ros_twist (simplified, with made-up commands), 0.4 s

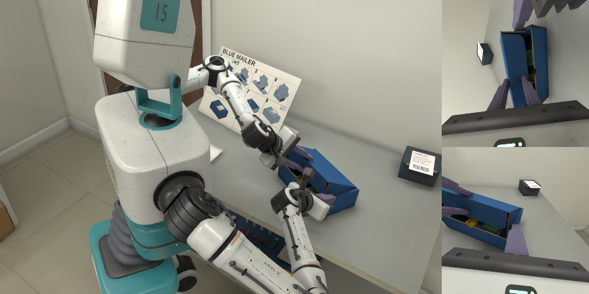R 540 -126 92, 83 22 -51, 26 -97 0, 0. L 536 16 133, 76 0 -65, -65 0 -76, 37. Base. Camera -132 -753 951, 34 72 -61, 91 -42 1

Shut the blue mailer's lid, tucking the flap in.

right_twist: {linear: {x: 0.000, y: 0.000, z: 0.000}, angular: {x: 0.00, y: 0.00, z: 0.00}}
right_gripper: {position: 0.000}
left_twist: {linear: {x: -0.011, y: -0.002, z: -0.030}, angular: {x: 0.00, y: -0.24, z: 0.00}}
left_gripper: {position: 0.036}
cmd_vel: {linear: {x: 0.000, y: 0.000}, angular: {z: 0.000}}
